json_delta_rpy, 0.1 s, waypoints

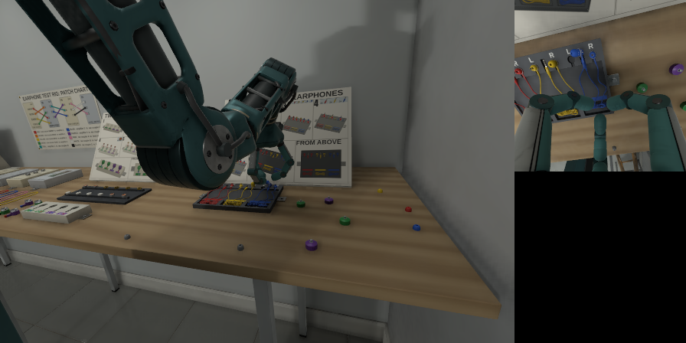R 332 356 58, 0 0 -100, 28 -96 0, 22, tips 0 -19 137, 17 10 137, -17 10 137. Base. Camera 195 -172 255, 20 93 -30, 97 -24 -10

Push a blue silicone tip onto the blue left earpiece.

{"arm": {"position": {"x": -0.8, "y": -1.1, "z": -44.2}, "thumb": {"thumb_x": 0.0, "thumb_y": -0.1, "thumb_z": 0.4}, "index": {"index_x": 0.0, "index_y": 0.2, "index_z": -0.1}, "middle": {"middle_x": 0.0, "middle_y": 0.2, "middle_z": -0.1}}, "base": {"forward": 0.1, "left": 0.0, "turn_left": -0.1}}
